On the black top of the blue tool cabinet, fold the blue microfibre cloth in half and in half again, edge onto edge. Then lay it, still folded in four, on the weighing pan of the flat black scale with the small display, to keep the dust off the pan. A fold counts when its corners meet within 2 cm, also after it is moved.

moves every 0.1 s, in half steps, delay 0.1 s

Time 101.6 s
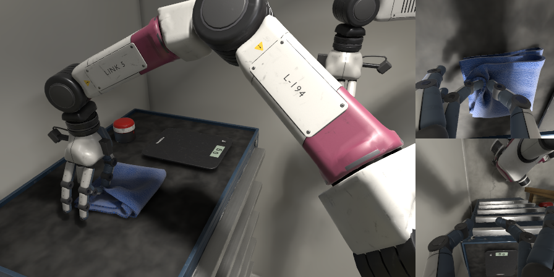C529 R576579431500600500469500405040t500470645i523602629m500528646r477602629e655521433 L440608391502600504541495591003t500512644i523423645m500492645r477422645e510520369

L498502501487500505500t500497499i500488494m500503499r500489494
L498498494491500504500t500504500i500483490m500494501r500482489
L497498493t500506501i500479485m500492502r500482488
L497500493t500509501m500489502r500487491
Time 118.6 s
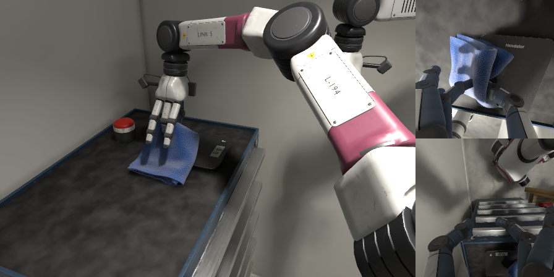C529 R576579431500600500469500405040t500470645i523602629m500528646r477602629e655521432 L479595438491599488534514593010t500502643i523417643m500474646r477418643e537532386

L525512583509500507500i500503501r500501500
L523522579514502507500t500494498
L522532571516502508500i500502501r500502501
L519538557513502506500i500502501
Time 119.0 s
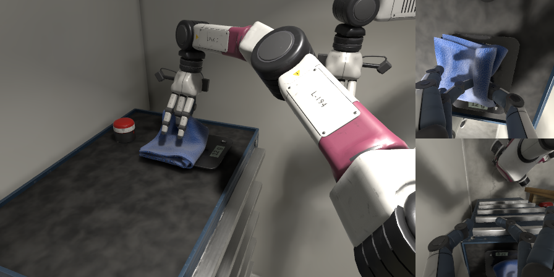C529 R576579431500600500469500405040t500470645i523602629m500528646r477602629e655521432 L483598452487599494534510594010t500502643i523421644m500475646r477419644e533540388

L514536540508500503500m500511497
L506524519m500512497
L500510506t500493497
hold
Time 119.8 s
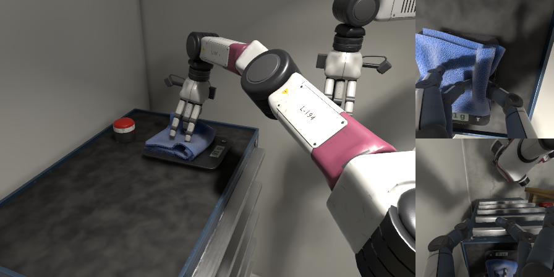C529 R576579431500600500469500405040t500470645i523602629m500528646r477602629e655521433 L486605461484599500534505594009t500502644i523422645m500475646r477421645e530548389

hold
hold
hold
L498500501
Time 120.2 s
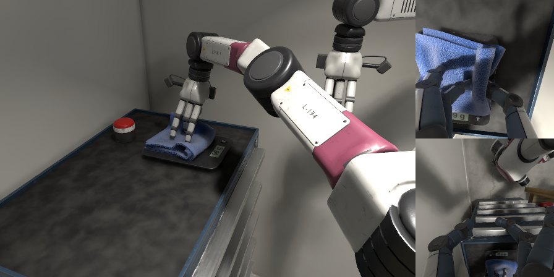C529 R576579431500600500469500405040t500470645i523602629m500528646r477602629e655521433 L487605461484599501534505594009t500502644i523422645m500475646r477421645e531548389

hold
hold
hold
hold
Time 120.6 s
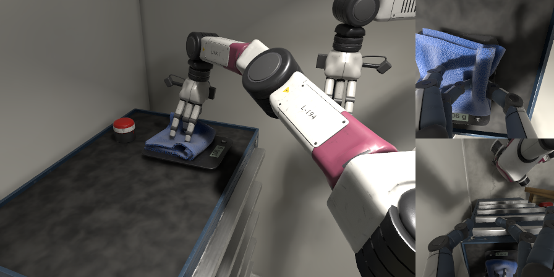C529 R576579431500600500469500405040t500470645i523602629m500528646r477602629e655521433 L486605461484599501534505594009t500502644i523422645m500475646r477421645e530548389

L498500501t500500498i500495497m500509498r500495497
Lt500515501i500486492m500503500r500487492
Lt500525501i500481489m500498501r500480487
Lt500525500i500483489m500496501r500482488
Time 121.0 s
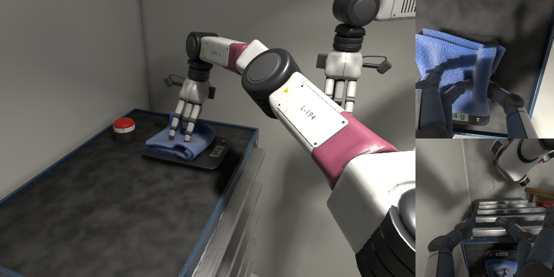C529 R576579431500600500469500405040t500470645i523602629m500528646r477602629e655521433 L486605461484599501534505594015t500509645i523414641m500476646r477415641e530549389

Lt500520500i500487490
Lt500510500i500494495m500496501r500493494
Lt500504500i500493494
L501496502t500503500i500496496m500495500
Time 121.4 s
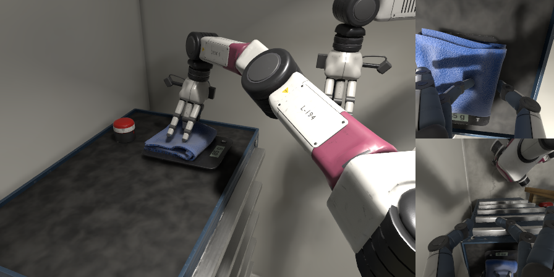C529 R576579431500600500469500405040t500470645i523602629m500528646r477602629e655521433 L486605461484599501534505594039t500529645i523402633m500472647r477400631e530549389

L505466513509500501500t500507500m500489500
L510428524518500501500t500503500m500493500
L509400518519500503500t500510500m500491500
L503396501512500502500t500516500m500487500
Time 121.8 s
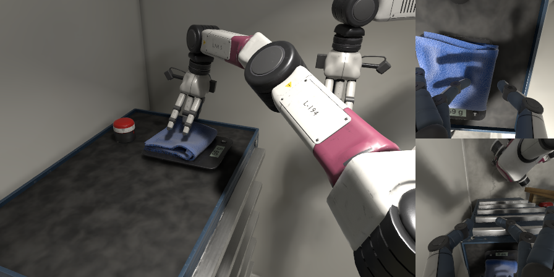C529 R576579431500600500469500405040t500470645i523602629m500528646r477602629e655521432 L487598464483598507534499594051t500534645i523398630m500464647r477398629e532544389

L495396489t500524500m500480500
L493400483t500528500m500475500
L495434487t500529499m500473499
L498474494t500520500m500480499
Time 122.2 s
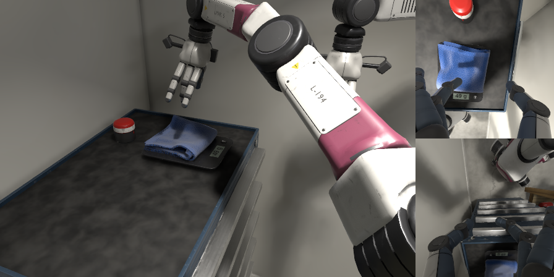C529 R576579431500600500469500405040t500470645i523602629m500528646r477602629e655521433 L487576463483598512534494594090t500554646i523398629m500446648r477398629e531534385

Lm500489499
Lt500505500
Lt500503499
L502500499
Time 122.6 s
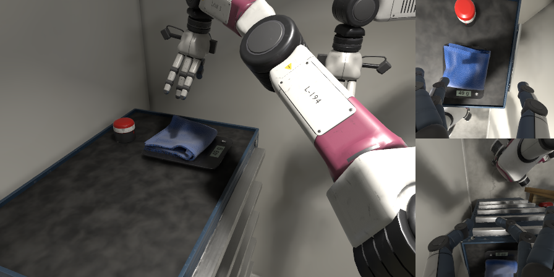C529 R576579431500600500469500405040t500470645i523602629m500528646r477602629e655521433 L486573463483598512534495594126t500573646i523398629m500426646r477398629e528534385

hold
hold
hold
Lt500501500e502490495
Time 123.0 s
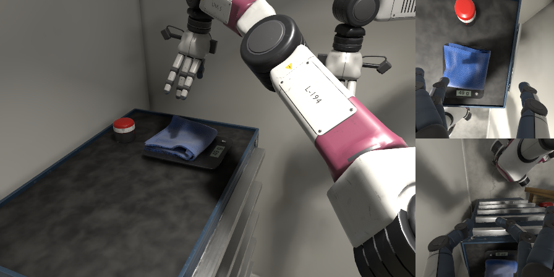C529 R576579431500600500469500405040t500470645i523602629m500528646r477602629e655521433 L487573462483598512534495594126t500575645i523398629m500426646r477398629e528534385

hold
Le495490493
hold
Le490494491
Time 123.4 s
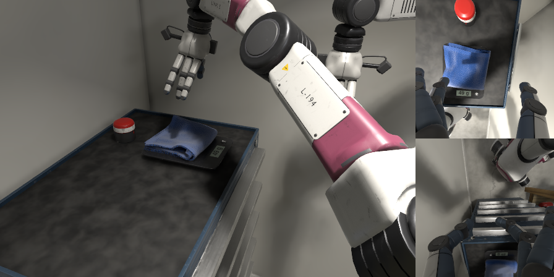C529 R576579431500600500469500405040t500470645i523602629m500528646r477602629e655522433 L487573462483598512534495594126t500576645i523398629m500426646r477398629e527532384

hold
Le491498493
L499508503499502503500t500492500m500508500
L494516507500506504500t500488500m500512500
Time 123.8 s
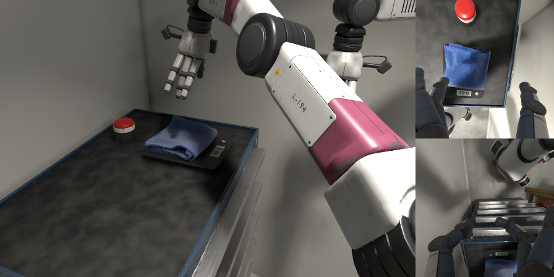C529 R576579431500600500469500405040t500470645i523602629m500528646r477602629e655522433 L487573462483598512534495594126t500576645i523398629m500426646r477398629e526532383

L493524505499508507500t500489500m500512500
L491524506499508507500t500490499m500511499e500494496
L491524506499506507500t500492500m500511500e498500496
L490524508500506506500t500493500m500512500e503502501
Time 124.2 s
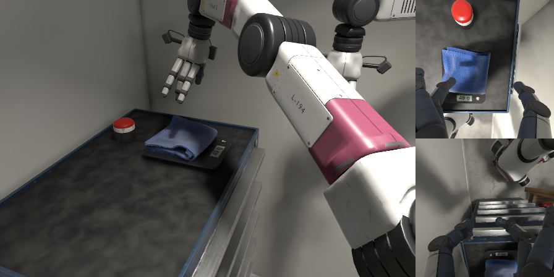C529 R576579431500600500469500405040t500470645i523602629m500528646r477602629e655522433 L485577463479597512539497592106t500564645i523398629m500440647r477398629e526531383

L494522507501508508500t500494500m500512500e508496503
Re498500501 L495522504500508506500t500494499m500512500e503498501
L493524505500506506500t500493499m500512500
L490532508498506505500t500492499m500512500
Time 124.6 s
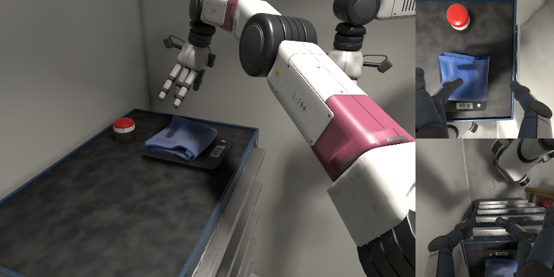C529 R576579430500600500469500405040t500470645i523602629m500528646r477602629e655522433 L484582464475596513544499590082t500555645i523398629m500456647r477398629e527532383

L491514510500508506500t500491500m500512500
L496514502500508506500t500490500m500512500
L494516502500506506500t500490500m500512500
L492526507500506506500t500491500m500510500
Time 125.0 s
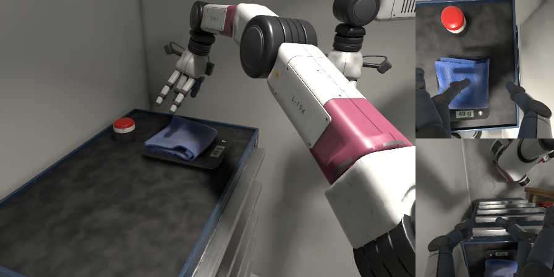C529 R576579430500600500469500405040t500470645i523602629m500528646r477602629e655521433 L482586466471595515549501587059t500546645i523398629m500469647r477398629e527532384

L494522507500506506500t500489500m500505500
L497514503500504504500t500488500m500504500
L497514503500504504500t500488500
L493518505500506504500t500488500
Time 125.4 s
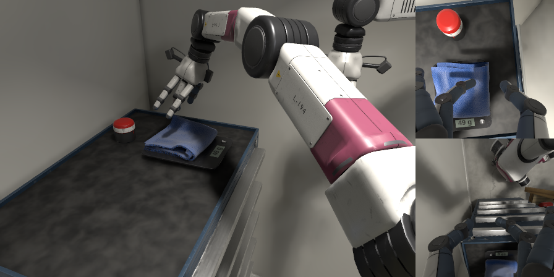C529 R576579431500600500469500405040t500470645i523602629m500528646r477602629e655521433 L481590467468594515551503586042t500536645i523398629m500476647r477398629e528532384

L493516505500506504500t500498500m500504499
L494512502500504504500t500496499i500503503m500509498r500501502
L497512503502504504500t500498500i500499500m500501500r500499500
L497512503502504504500t500495499i500501501m500503499r500501501
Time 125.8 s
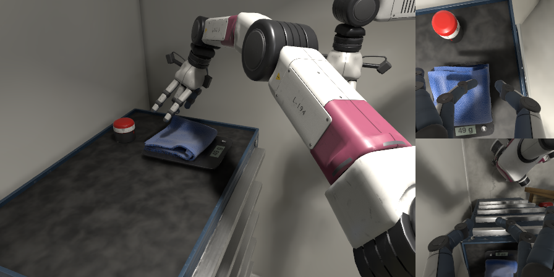C529 R576579431500600500469500405040t500470645i523602629m500528646r477602629e655522433 L480593468466593516554505584030t500528645i523398629m500481646r477398629e528533385

L497512503502504504500t500496500i500499499m500495501r500501500
L496510502r500501500
L497508503501502502500i500496497
L496508502499504503500r500498498
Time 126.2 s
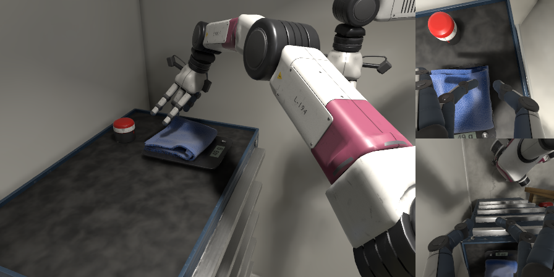C529 R576579431500600500469500405040t500470645i523602629m500528646r477602629e655522433 L479596468464592518556506582026t500524645i523400632m500480646r477401633e529533385

L496506502i500497498
L498504501r500498498
L498504501501500502500
Lr500498498
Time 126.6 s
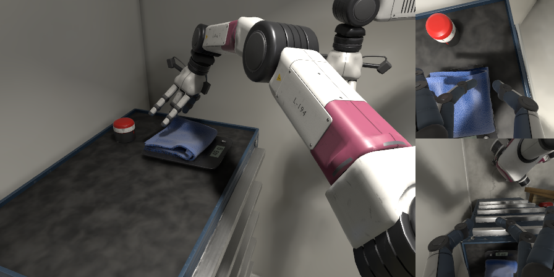C529 R576579431500600500469500405040t500470645i523602629m500528646r477602629e655522433 L478597469464591518558507581027t500524645i523397629m500478646r477403634e529534385

hold
hold
Lr500496496
L500502500
L500512500r500495496
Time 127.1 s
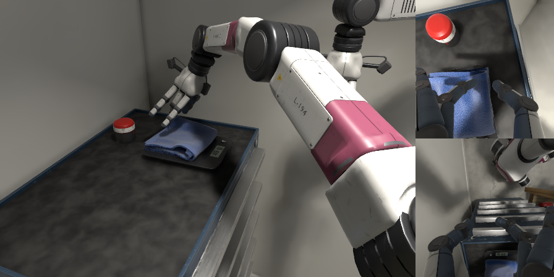C529 R576579431500600500469500405040t500470645i523602629m500528646r477602629e655522433 L478597469463591518558507581027t500524645i523398630m500478646r477405636e529534385

L500524500
L500528500
L500524500t500497500m500502500r500495495
L499514498t500498500i500500499m500504499r500497497
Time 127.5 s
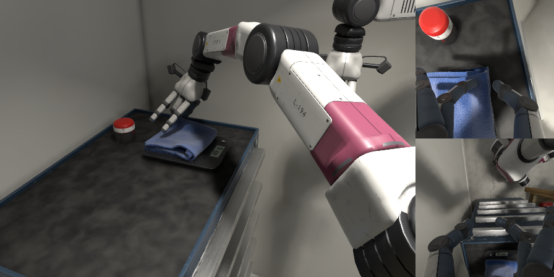C529 R576579431500600500469500405040t500470645i523602629m500528646r477602629e655522433 L478602469463591518558507581027t500523645i523398630m500478646r477401632e529535385

L498504496i500499499m500502500r500497497
L496498495
L496498495t500497499i500499499m500505499r500497498
L496500495t500496500i500498498m500504500r500496497
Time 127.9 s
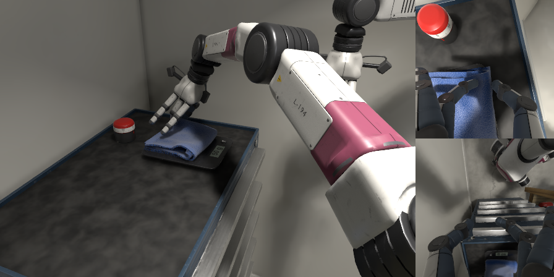C529 R576579431500600500469500405040t500470645i523602629m500528646r477602629e655521433 L477603468463591518558507581022t500521644i523400631m500481646r477401632e529534385

L498500494m500504500
L498500496t500497501i500497497m500502501
Lt500501500m500499500
Lt500497499i500498498m500505498r500499499
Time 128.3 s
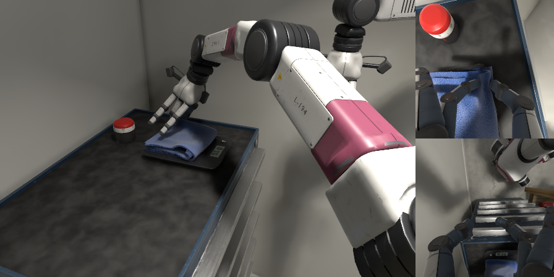C529 R576579431500600500469500405040t500470645i523602629m500528646r477602629e655522433 L477603467463591518558507581015t500518645i523401632m500485646r477399631e529533385

Lt500493498i500501500m500511496r500502502
Lt500491497i500504503m500513495r500506505
Lt500493498i500505504r500508506
Lt500494498i500504503m500507498r500508506
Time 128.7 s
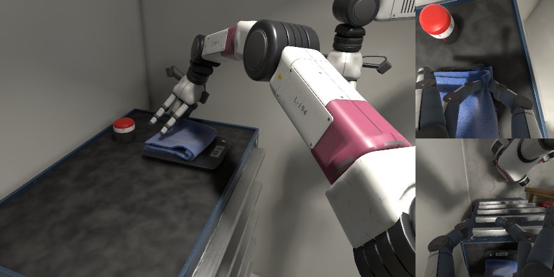C529 R576579431500600500469500405040t500470645i523602629m500528646r477602629e655522433 L477603467463591518558507581004t500514643i523406636m500493643r477402634e529533385

Li500503502r500506505
Lr500507504
Lr500505503
Lt500494498i500499499m500507498r500502501
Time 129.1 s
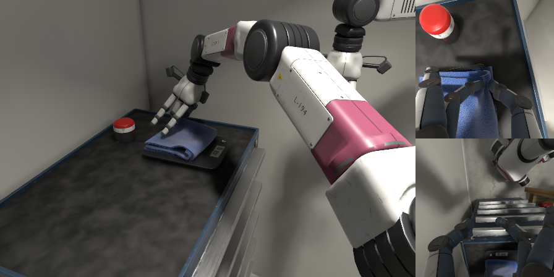C529 R576579431500600500469500405040t500470645i523602629m500528646r477602629e655522433 L477603467463591518558507581003t500514644i523413641m500493644r477414642e529533385

hold
L500500504
L499500509t500493498i500497498r500497498
L502502510t500495498i500493496m500504498r500493496
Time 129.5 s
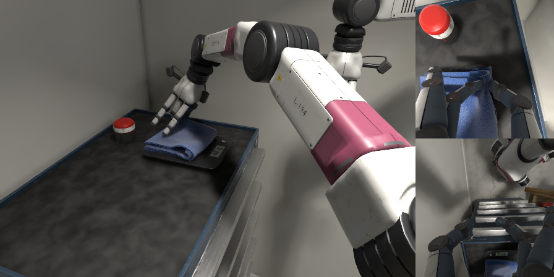C529 R576579431500600500469500405040t500470645i523602629m500528646r477602629e655521433 L477603468463591518558507581003t500514644i523415643m500493644r477416643e529534385

L502500510t500500499i500486490m500497501r500486490
L504498509t500506501i500488492m500489502r500481485
L505496507t500504501i500493495m500491502r500484488
L505492507t500510501i500495496m500485502
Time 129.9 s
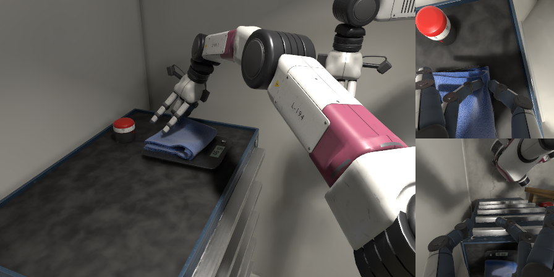C529 R576579431500600500469500405040t500470645i523602629m500528646r477602629e655521433 L478603470463591518558507581011t500516644i523404635m500488646r477406636e528537386

L504484505t500504501m500494501
L505472502t500508500i500496496m500492500
L506460498t500503500i500496496m500498500
L511446489500496494500t500511500m500490500
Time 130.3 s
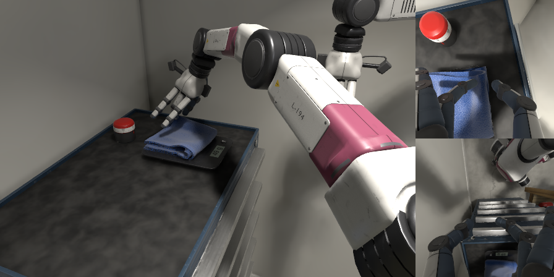C529 R576579431500600500469500405040t500470645i523602629m500528646r477602629e655521433 L479597470463591518558507581029t500524645i523401633m500477647r477397629e529536386

L517436482497492488500t500517500m500483500
L519426477496490484500t500524500m500476500
L518426475498490484500t500528500m500473500
L518426475498490484500t500527500m500472500
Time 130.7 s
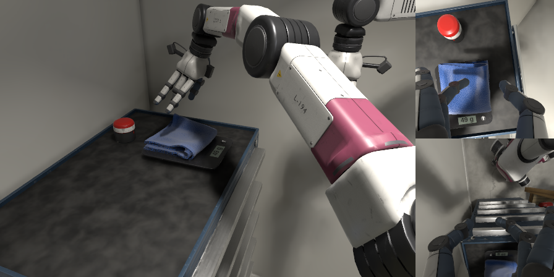C529 R576579431500600500469500405040t500470645i523602629m500528646r477602629e655522433 L482584467470594515554504584063t500540646i523401633m500459647r477397629e528532384

L519430477498492484500t500530499m500472499
L514456486498494490500t500521500m500480499
L504484494t500513500
Lt500505500m500496500
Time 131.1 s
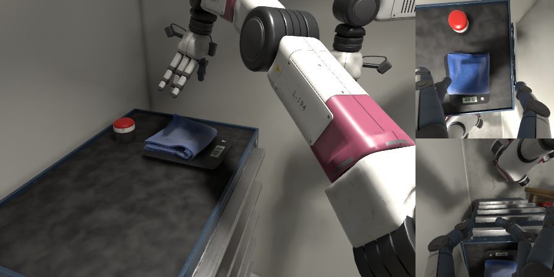C529 R576579431500600500469500405040t500470645i523602629m500528646r477602629e655521433 L486573463477596513549500587124t500570646i523401633m500428647r477397629e527528382

Lt500504499
hold
hold
hold
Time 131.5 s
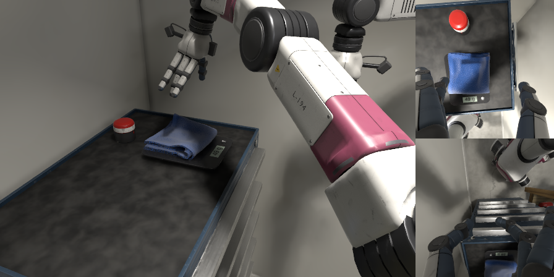C529 R576579431500600500469500405040t500470645i523602629m500528646r477602629e655522433 L485573463477597513549500587126t500575645i523401633m500426647r477397629e527528382

L500500500
hold
hold
hold
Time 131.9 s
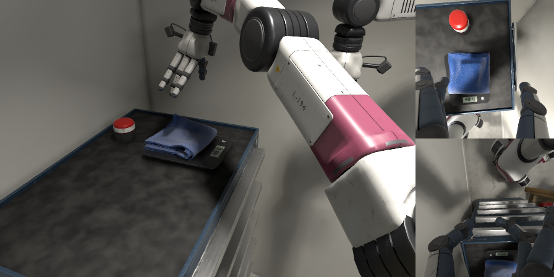C529 R576579431500600500469500405040t500470645i523602629m500528646r477602629e655521433 L485573463477597513549500587126t500576645i523401633m500426647r477397629e527528382

hold
hold
hold
hold
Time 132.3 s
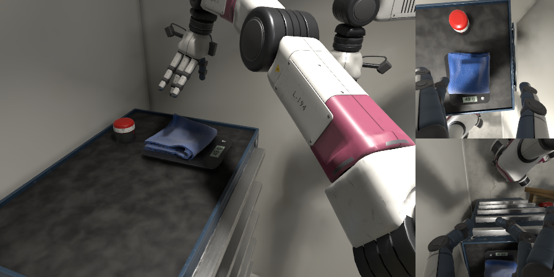C529 R576579431500600500469500405040t500470645i523602629m500528646r477602629e655521433 L485573463477597513549500587126t500576645i523401633m500426647r477397629e527528382

done
